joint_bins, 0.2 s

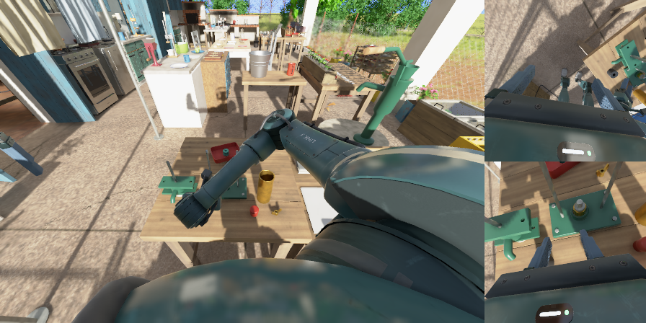R joints 78 24 -114 112 -146 100 135, 446 -148 82, 58 -41 -70, -58 -81 -1, 55. L joints 109 37 -98 76 104 -97 38, 541 232 329, 0 0 -100, 0 -100 0, 110. Torso joints 421. Base. Head -35 43. Camera 97 -47 574, 59 -42 -69, -58 -82 0

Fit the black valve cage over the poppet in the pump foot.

131 96 125 114 145 134 143 128 128 128 128 128 128 128 128 255 128 128 128 128 128 128
